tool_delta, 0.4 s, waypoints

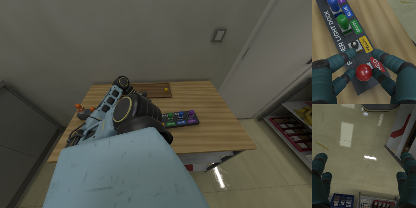R 396 344 -156, 0 100 0, -27 0 96, 112, tips 19 -66 131, 19 66 131, -19 66 131, -19 -66 131. L -45 486 388, 60 77 -21, -33 0 -94, 23, tips 19 19 131, 19 -20 131, -19 -20 131, -19 20 131. Base. Head 74 47. Camera 618, 0 73 68, 100 0 0

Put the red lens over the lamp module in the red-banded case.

R500500500 L499507513497500503500t500500500i500501500m500506498r500494498 B500500500 E499500
